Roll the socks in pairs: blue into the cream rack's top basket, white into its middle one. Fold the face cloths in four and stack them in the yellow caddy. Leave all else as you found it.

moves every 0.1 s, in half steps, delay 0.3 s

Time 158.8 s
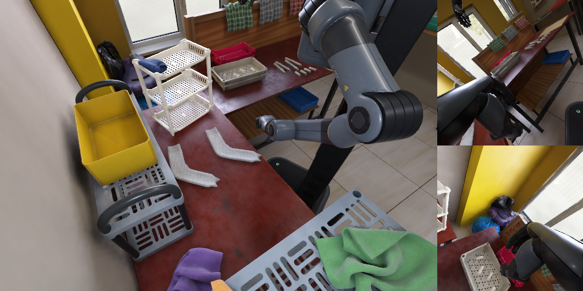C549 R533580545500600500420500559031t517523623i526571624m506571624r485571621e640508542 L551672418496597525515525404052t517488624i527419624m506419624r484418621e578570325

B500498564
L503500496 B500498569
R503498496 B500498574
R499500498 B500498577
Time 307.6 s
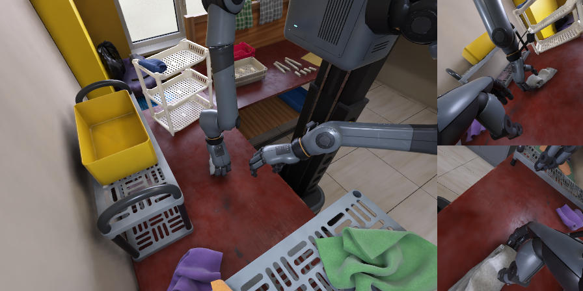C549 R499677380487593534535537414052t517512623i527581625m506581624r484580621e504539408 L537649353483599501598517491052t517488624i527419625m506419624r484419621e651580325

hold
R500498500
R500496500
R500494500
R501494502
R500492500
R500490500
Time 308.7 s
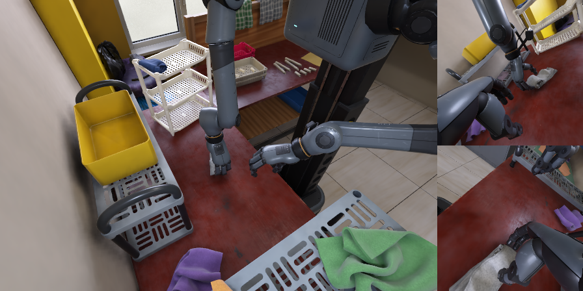C549 R499675380487593534535537414052t517513623i527581625m506581624r484581621e504537408 L537649353483599501598517491052t517488624i527419625m506419624r484419621e651580325

R499450503494504496500
R500450504491504495500
R500452509491504495500
R501454511491506495500e484456526
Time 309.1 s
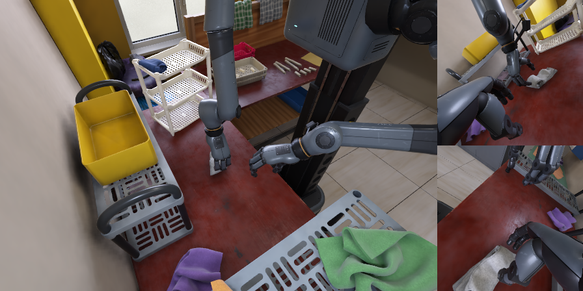C549 R500665381488594531533533411052t517513623i527581625m506581624r484581621e502527410 L537649353483599501598517491052t517488624i527419625m506419624r484419621e651580325

R501462511492506497500
R502472508494504496500
R500486504
hold
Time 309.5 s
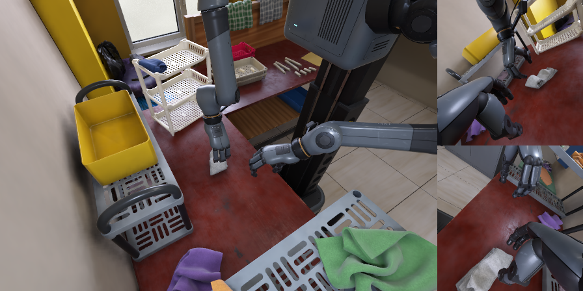C549 R500656382492596525531527409052t517513623i527581625m506581624r484581621e499520415 L537648353483599501598517491052t517488624i527419625m506419624r484419621e651580326

R500502500500500500500
hold
hold
hold
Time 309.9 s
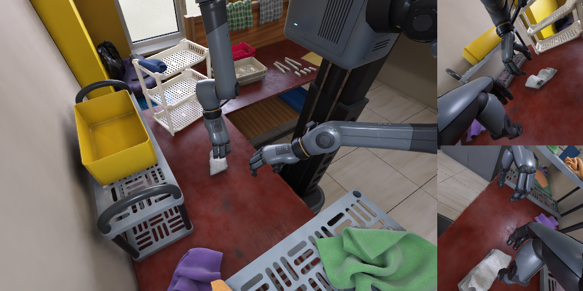C549 R500654383493597523530524408052t517513623i527581625m506581624r484581621e497516418 L537649353483599501598517491052t517488624i527419625m506419624r484419621e651580326

R505502502
R517506503500498496500
R535510507501496488500
R552514510502494481500
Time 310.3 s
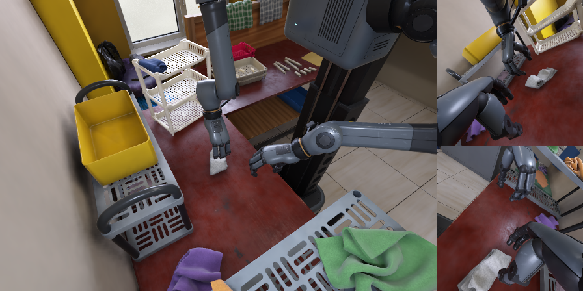C549 R500654383493597523530524408052t517513623i527581625m506581624r484581621e498516417 L537649353483599501598517491052t517488624i527419625m506419624r484419621e651580326

R566516512502490477500
R577516516503490474500
R583512515502488472500
R585506514500488473500e463554556
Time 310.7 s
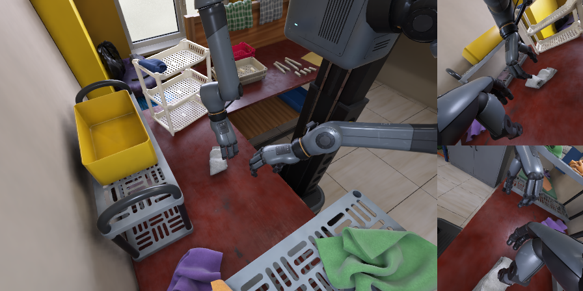C549 R511657385504597525537521410052t517513623i527581625m506581624r484581621e493522422 L537649353483599501598517491052t517488624i527419625m506419624r484419621e651580326

R581502511499488476500e462560568
R574498510497490477500e466566579
R556494510496492482500e472570588
R540492509493494490500e480572595
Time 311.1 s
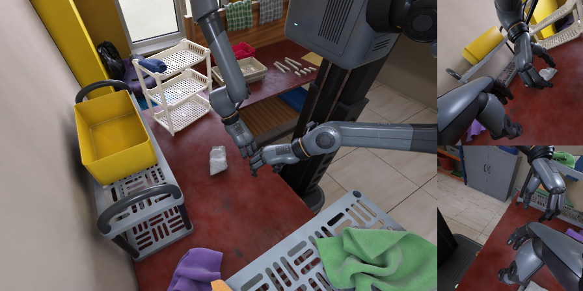C549 R530658388520594527549514414052t517513623i527581625m506581624r484581621e486533433 L537649353483599502598517491052t517488624i527419625m506419624r484419621e651580326

R521492507492498497500e489570599
R504496509492504502500e498564599
R487496511493508508500e507558599
R470498512494510514500e515552598
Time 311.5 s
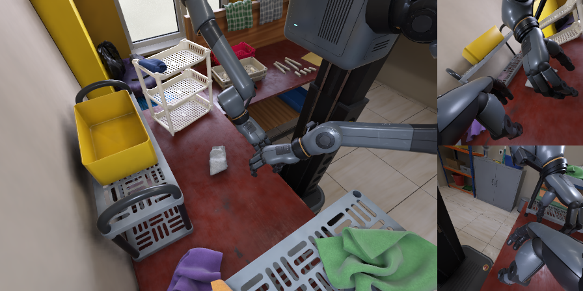C549 R539657390526593525554507416052t517513623i527581625m506581624r484581621e482544447 L537649353483599501598517491052t517488624i527419625m506419624r484419621e651580326

R457500517495512521500e519542593
R449502523496516524500e525536586
R445502525498518523500e526528579
R444500527500516522500e527522569
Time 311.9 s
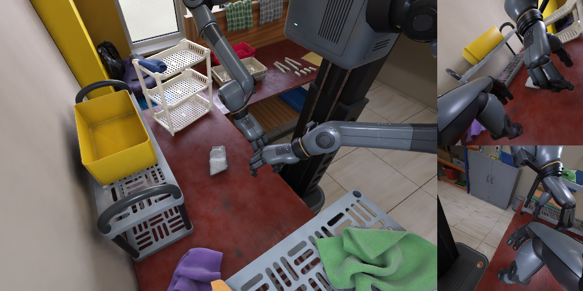C549 R533656392518597518547508412052t517513623i527581625m506581624r484581621e484559473 L537649353483599501598517491052t517488624i527419625m506419624r484419621e651580326

R449500527500516522500
R457500526501514520500
R464500522502510517500
R475498517502508513500e513504527
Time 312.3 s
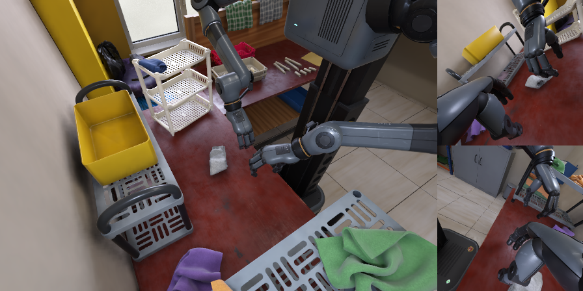C549 R522656397505598516535514407052t517513623i527581625m506581624r484581621e488563485 L537648353483599501598517491052t517488624i527419625m506419624r484419621e651580326

R487498509e512506519
R493500504499502503500e504502509
R498500501
hold
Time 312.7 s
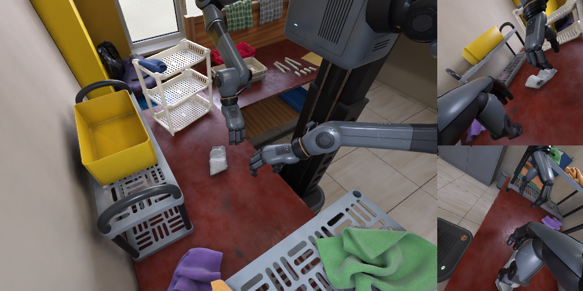C549 R515656401496598517526517405052t517513623i527581625m506581624r484581621e491564493 L537649353483599501598517491052t517488624i527419625m506419624r484419621e651580326

hold
R504502512496504500500
R506502526490510498500
R511504544485518496500
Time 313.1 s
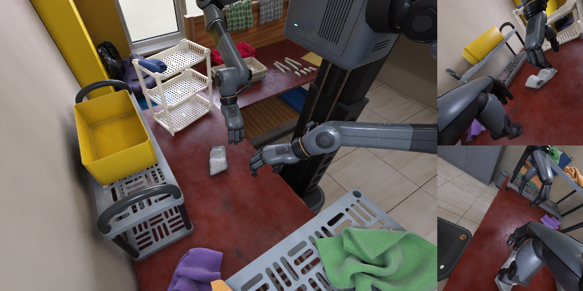C549 R514656401496599517525517405052t517513623i527581625m506581624r484581621e492564494 L537649353483599501598517491052t517488624i527419625m506419624r484419621e651580326

R514506556480524496500
R515508562479526497500
R515506562479526499500
R515508562480526501500
